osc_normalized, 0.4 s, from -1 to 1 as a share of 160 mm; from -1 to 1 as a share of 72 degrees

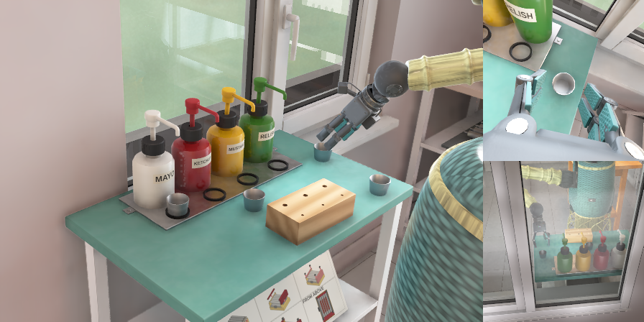R 761 -324 80, 54 19 -82, 32 -95 -1, 70. Camera -298 719 751, 72 -51 -46, -56 -83 5

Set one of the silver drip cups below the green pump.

[0.041, 0.005, -0.071, 0.000, 0.000, 0.000, -0.16]
